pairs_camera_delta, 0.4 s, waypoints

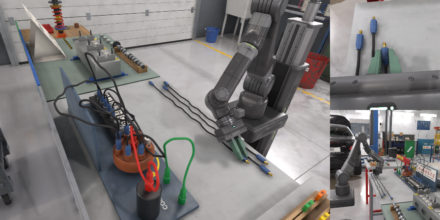R 278 164 805, 39 91 -15, -83 28 -49, 14. Base. Camera 590, 6 -82 -57

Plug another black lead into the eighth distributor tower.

position x=-4 y=-24 z=-13 rotation rx=+4.4 ry=-4.9 rz=+0.5 grip=-14 | base forward=+0 left=+0 turn_left=+0.0
